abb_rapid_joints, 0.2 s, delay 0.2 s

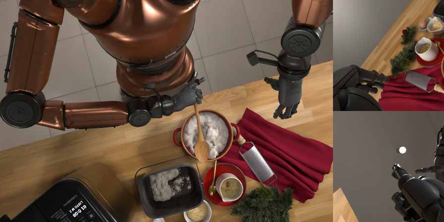R joints 45 90 49 116 19 12 -149, 365 114 1045, 17 70 -69, -16 71 68, 0, tips 46 84 65, 19 39 47, 4 37 44, -10 35 39. L joints -25 10 -42 132 28 0 -49, 427 267 1189, 0 0 -100, -100 0 0, 81, tips 13 10 103, 18 -89 104, 3 -89 105, -11 -90 102. Torso joints 309. Camera 420 -19 1866, -5 1 -100, 26 96 0
T_ROB_R: MoveAbsJ [45.2,89.7,49.2,115.5,19.0,12.0,-149.3], vmax, fine, tool0;
T_ROB_R: g_MoveTo 0.0;
T_ROB_R: Set_thumb [45.7,84.4,65.2];
T_ROB_R: Set_index [19.0,39.2,47.2];
T_ROB_R: Set_middle [4.2,37.3,44.4];
T_ROB_R: Set_ring [-10.0,35.2,39.3];
T_ROB_L: MoveAbsJ [-24.8,10.2,-41.8,131.6,28.1,-0.2,-48.9], vmax, fine, tool0;
T_ROB_L: g_MoveTo 80.6;
T_ROB_L: Set_thumb [12.6,10.3,103.3];
T_ROB_L: Set_index [17.8,-89.0,104.3];
T_ROB_L: Set_middle [3.4,-89.5,105.3];
T_ROB_L: Set_ring [-10.6,-90.1,102.1];
Set_torso [309.1];

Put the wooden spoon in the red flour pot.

T_ROB_R: MoveAbsJ [37.6,95.1,42.4,112.6,15.1,1.0,-149.4], vmax, fine, tool0;
T_ROB_R: Set_thumb [45.7,84.4,65.1];
T_ROB_R: Set_index [19.3,40.4,46.7];
T_ROB_R: Set_middle [4.1,38.5,44.3];
T_ROB_R: Set_ring [-10.1,36.4,38.7];
T_ROB_L: MoveAbsJ [-25.0,10.2,-42.0,131.6,28.1,-0.2,-48.9], vmax, fine, tool0;
